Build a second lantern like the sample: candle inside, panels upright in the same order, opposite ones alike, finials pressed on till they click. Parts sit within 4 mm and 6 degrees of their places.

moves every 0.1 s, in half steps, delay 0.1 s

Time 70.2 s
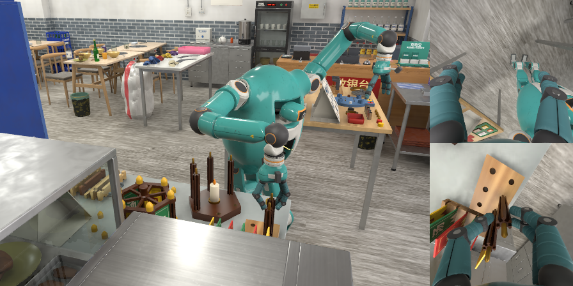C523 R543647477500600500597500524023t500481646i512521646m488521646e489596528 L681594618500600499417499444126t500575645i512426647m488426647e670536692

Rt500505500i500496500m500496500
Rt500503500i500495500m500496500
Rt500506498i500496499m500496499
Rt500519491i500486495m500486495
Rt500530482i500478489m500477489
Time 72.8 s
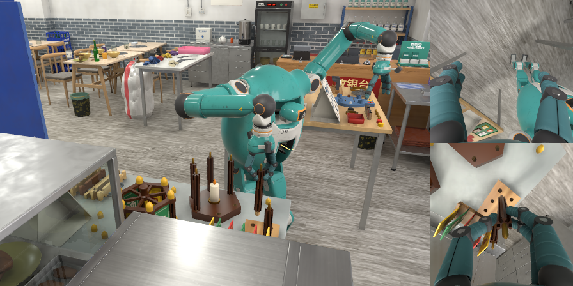C523 R532629497500600500590500544012t500487644i512516646m488516646e470580541 L680594618500600499417499444126t500575645i512426647m488426647e670536692

R451504596503478498500
R452516593503476498500
R457532580503478498500
R468542563503482498500
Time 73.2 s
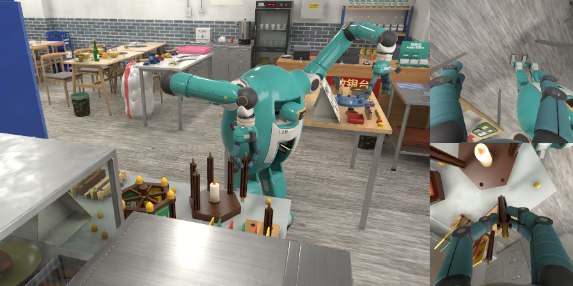C523 R522631517500600501581499558012t500487644i512516646m488516646e460561559 L680594618500600499417499444126t500575645i512426647m488426647e669536692

R480542538502486499500
R490534517502490499500
R496518505
hold
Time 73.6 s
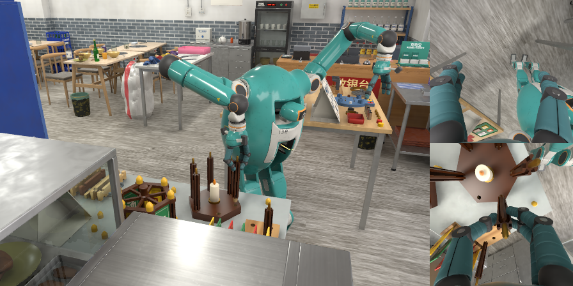C523 R519639524501600502576498565012t500487644i512516646m488516646e460557563 L681594618500600499417499444126t500575645i512426647m488426647e669536692

R500500500
hold
hold
R502504499t500529483i500474488m500474488
R501508497
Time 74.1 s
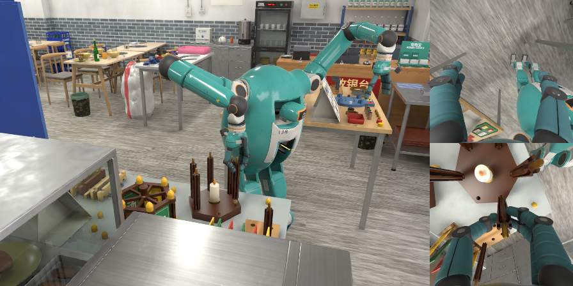C523 R519640524501600502576498565012t500487644i512516646m488516646e460557563 L681594618500600499417499444126t500575645i512426647m488426647e669536692

R501510497
R500512500
R500512500
R500510500
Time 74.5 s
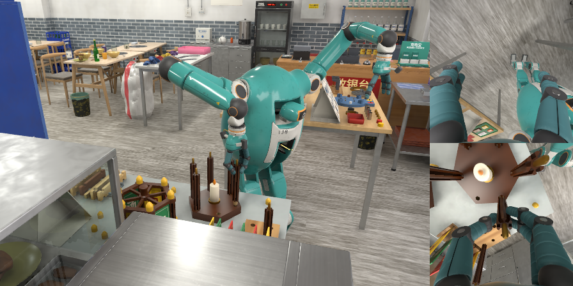C523 R519642524501600502576498565012t500487644i512516646m488516646e460558562 L681594618500600499417499444126t500575645i512426647m488426647e669536692

R500510500
R500510500
R500510500
R500510500
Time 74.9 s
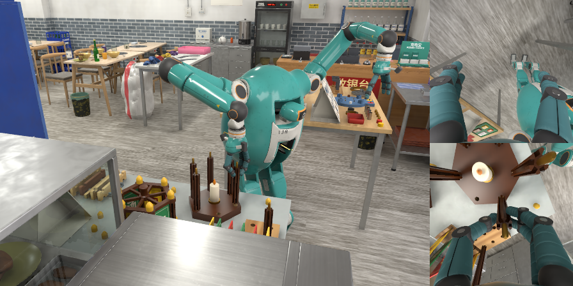C523 R519644524501600502576498565012t500487644i512516646m488516646e460559561 L681594618500600499417499444126t500575645i512426647m488426647e669536692

R500510500
R500510500
R501510502
R501510502
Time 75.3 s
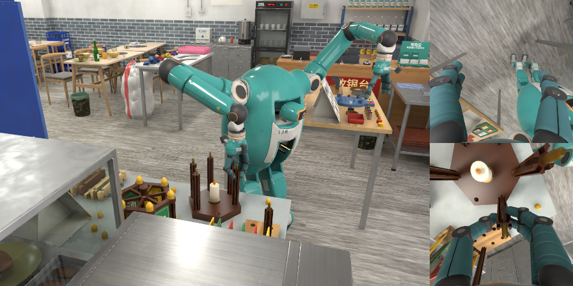C523 R519647524501600502576497565012t500487644i512516646m488516646e460560560 L681594618500600499417499444126t500575645i512426647m488426647e669536692

R500506500
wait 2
Rt500515493i500486495m500486495
Rt500499500i500499500m500499500
Rt500499500i500501500m500501500
Rt500498500i500503500m500503500
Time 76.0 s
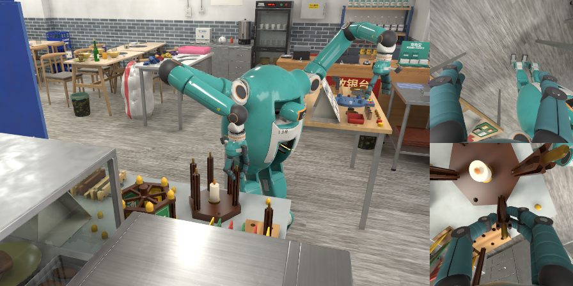C523 R519647524501600502576498565016t500484645i512517646m488517646e460560560 L681594618500600499417499444126t500575645i512426647m488426647e669536692

Rt500498500i500504500m500504500
Rt500491500i500508500m500508500
Rt500489500i500509500m500509500
Rt500492500i500505500m500505500
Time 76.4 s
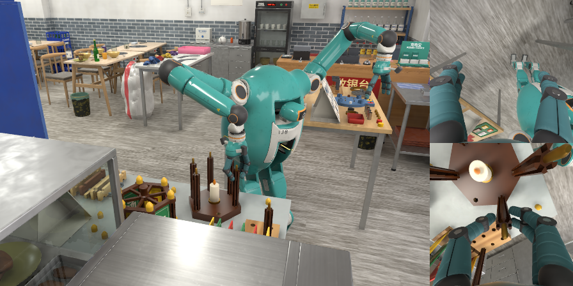C523 R519647524501600502576498565030t500477645i512524646m488525646e460560560 L681594618500600499417499444126t500575645i512426647m488426647e669536692

Rm500501500
hold
R500492500
R500476500
R500460500
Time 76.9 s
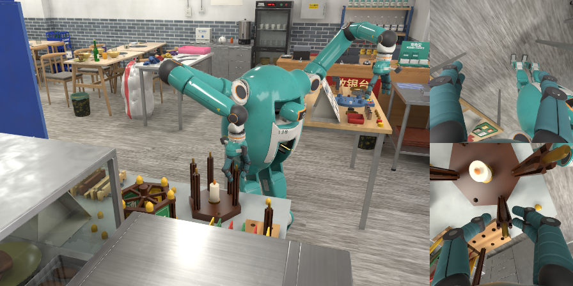C523 R519646524501600502576498565035t500474645i512526646m488526646e460559561 L681594618500600499417499444126t500575645i512426647m488426647e669536692

R502450499
R501448497
R501448494500504500500
R509450477498510501500
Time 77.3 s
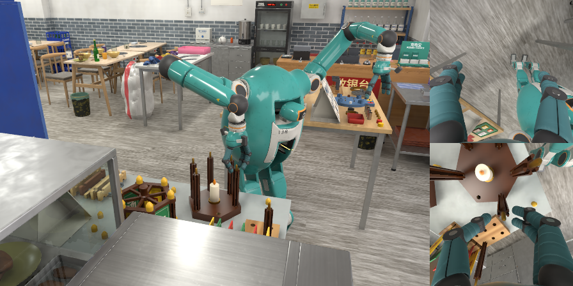C523 R519635524501600502576498565035t500474645i512526646m488526646e460555564 L681594618500600499417499444126t500575645i512426647m488426647e669536692

R519456449499514503500
R528466423501518502500
R532476408500520500500
R533488405498520501500e542588416
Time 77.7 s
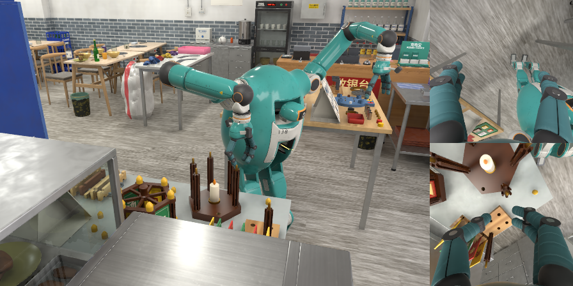C523 R523626511501600502583498556035t500474645i512526646m488526646e462570551 L681594618500600499417499444126t500575645i512426647m488426647e669536692

R533494403498520501500
R533498403497518502500
R532504401497516502500
R532506401498518501500
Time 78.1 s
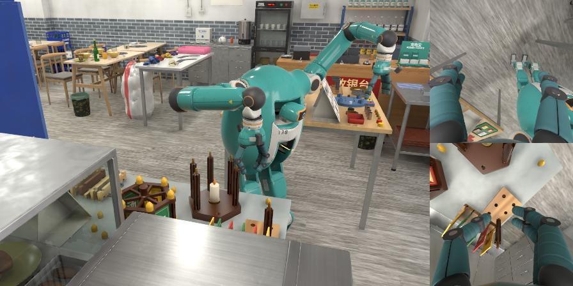C523 R530625490501600502590499543035t500474645i512526646m488526646e476585535 L681594618500600499417499444126t500575645i512426647m488426647e670536692

R533508403498520501500
R533514410497520502500
R528520420495518503500
R520522441494514502500
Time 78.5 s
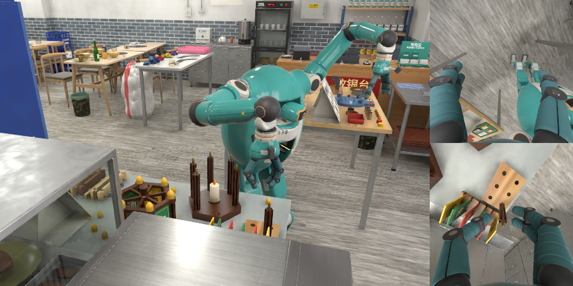C523 R537627470500600502595499530035t500474645i512526646m488526646e495590526 L681594618500600499417499444126t500575645i512426647m488426647e670536692

R511524466496510501500
R504522485
hold
hold
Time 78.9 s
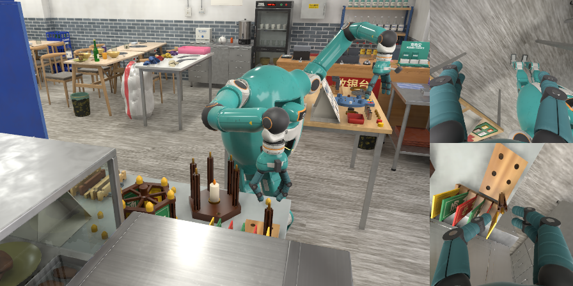C523 R539632463500600501597500524035t500474645i512526646m488526646e499591524 L681594618500600499417499444126t500575645i512426647m488426647e670536692

hold
hold
R499514498
R497526499
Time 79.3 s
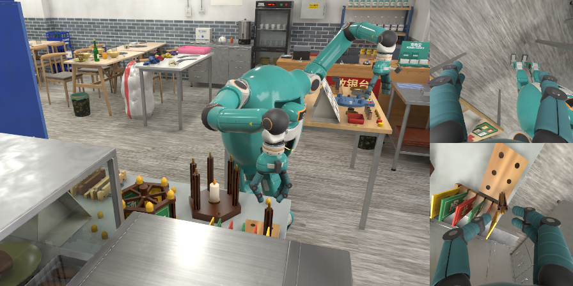C523 R539632463500600500597500524035t500474645i512526646m488526646e499592524 L681594618500600499417499444126t500575645i512426647m488426647e670536692

R500536500
R500538500
R500542500
R500540500
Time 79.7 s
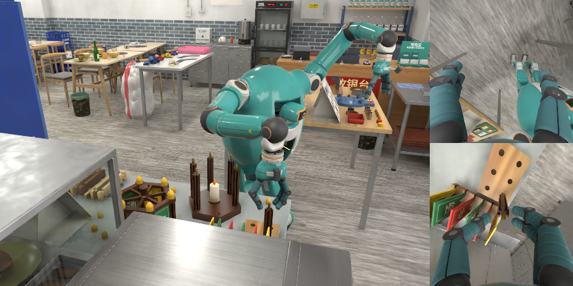C523 R539640463500600500597500524035t500474645i512526646m488526646e498595525 L681594618500600499417499444126t500575645i512426647m488426647e670536692

R500534500
R500528500
R500516500
hold
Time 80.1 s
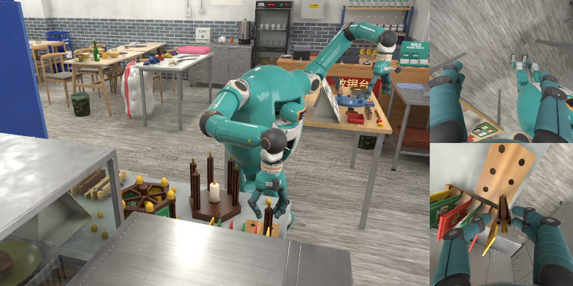C523 R539647463500600500597500524035t500474645i512526646m488526646e497598525 L681594618500600499417499444126t500575645i512426647m488426647e670536692

hold
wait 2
Rt500504500i500496500m500496500
hold
Ri500496500m500496500
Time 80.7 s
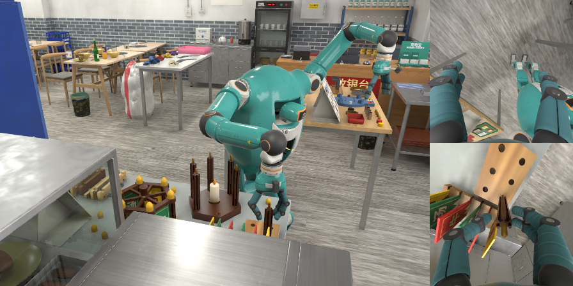C523 R539647463500600500597500524030t500476645i512524646m488523646e497598525 L681594618500600499417499444126t500575645i512426647m488426647e670536692

Rt500504500i500496500m500496500
Ri500496500m500496500
Rt500504500i500496500m500496500
Rt500504500i500496500m500496500
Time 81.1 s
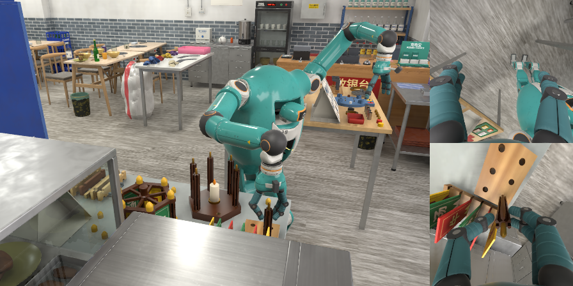C523 R539647463500600500597500524022t500480645i512519646m488519646e497598525 L681594618500600499417499444126t500575645i512426647m488426647e670536692

Ri500496500m500496500
Rt500504500i500496500m500496500
Rt500504499i500497499m500497499
Rt500517493i500487495m500487495
Rt500528485i500478490m500478490
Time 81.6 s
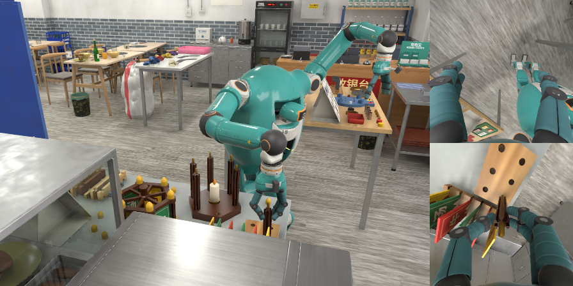C523 R539647463500600500597500524015t500484645i512516646m488516646e497598525 L681594618500600499417499444126t500575645i512426647m488426647e670536692

R500494500t500531482i500475488m500476488
R500484500t500530482i500475488m500475488
R500476500
R500474500t500529483
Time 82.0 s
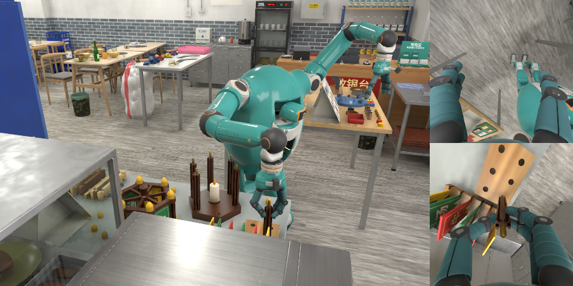C523 R539644463500600500597500524012t500486644i512515646m488515646e497597525 L681594618500600499417499444126t500575645i512426647m488426647e670536692

R500474500
R500476500
R500484500
R500492500
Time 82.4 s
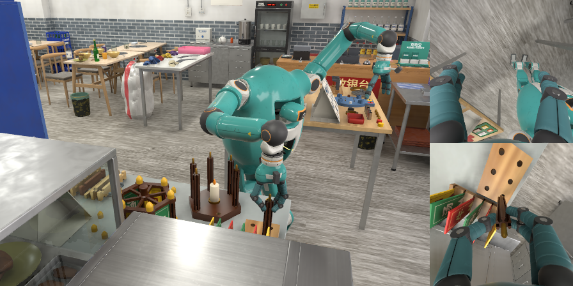C523 R538639463500600500597500524012t500486644i512516646m488515646e498595525 L681594618500600499417499444126t500575645i512426647m488426647e670536692

hold
hold
hold
R493494507500496500500
R485484517500490500500e475486505
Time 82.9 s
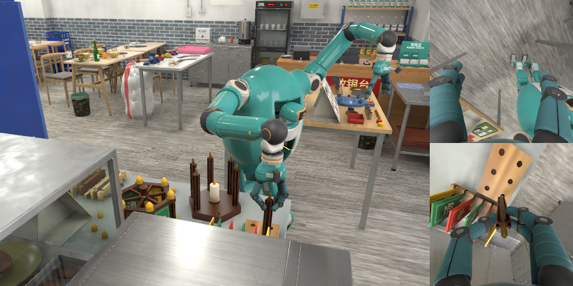C523 R538639463500600500597500524012t500486644i512516646m488515646e497595525 L681594618500600499417499444126t500575645i512426647m488426647e670536692

R471470532502488499500e454478514
R458458545502488499500
R448450555502486499500
R443452562502484499500
